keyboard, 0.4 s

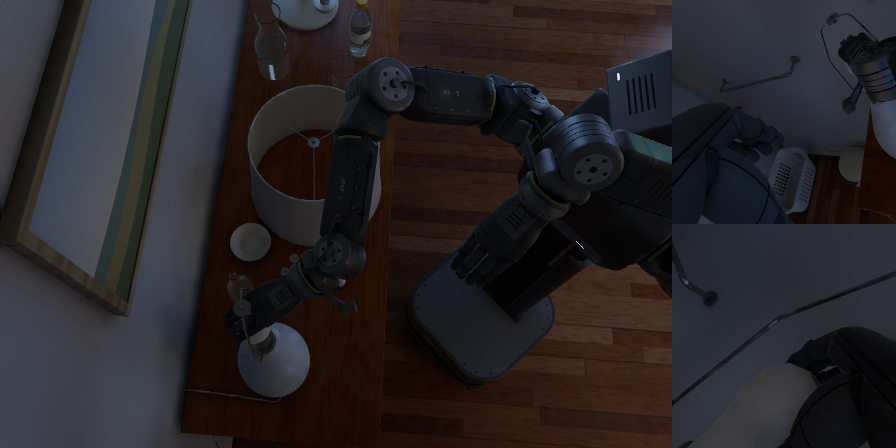R -132 1031 207, -47 87 -12, -69 -45 -57, 69, tips 13 -1 104, 17 80 105, 3 80 105, -11 80 102, -23 81 89. L 209 793 270, 0 100 0, 76 0 65, 81, tips 13 10 103, 18 -89 104, 3 -89 105, -11 -90 102, -24 -88 86. Camera 1554, 1 93 36, 100 -1 0

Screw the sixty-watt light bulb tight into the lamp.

R> q1 x3 thumb 0 3 0 index 0 -3 0 middle 0 -3 0 ring 0 -2 0 little 0 -2 1
